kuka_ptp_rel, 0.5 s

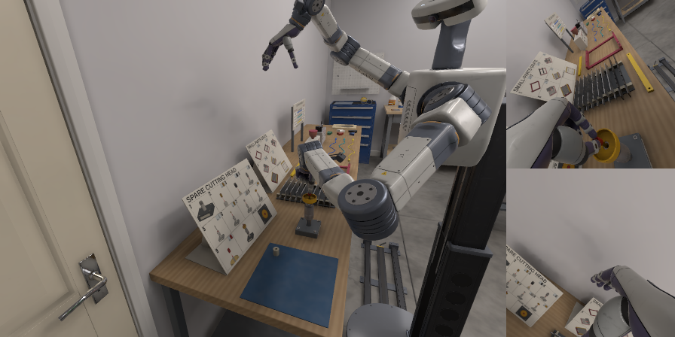R joints 121 12 -77 74 -99 100 -119, 564 3 648, 0 0 -100, 100 0 0, 96, tips 15 -12 123, 21 106 124, 4 106 125, -13 107 122, -28 104 102. L joints 46 48 -64 119 71 -57 -15, 427 76 191, 1 -5 -100, -26 96 -5, 0, tips 15 -38 125, 16 -56 125, 6 -43 74, -10 -40 66, -21 -39 59. Torso joints 901. Camera 293 946 630, 37 -85 -37, -93 -37 -5

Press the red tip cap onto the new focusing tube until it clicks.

R: PTP_REL {A1 -0.08, A2 -0.12, A3 -0.06, A4 -0.40, A5 -0.06, A6 -0.11, A7 -0.28}
L: PTP_REL {A1 -0.72, A2 -0.25, A3 -0.38, A4 -0.88, A5 -0.44, A6 0.77, A7 -0.74}
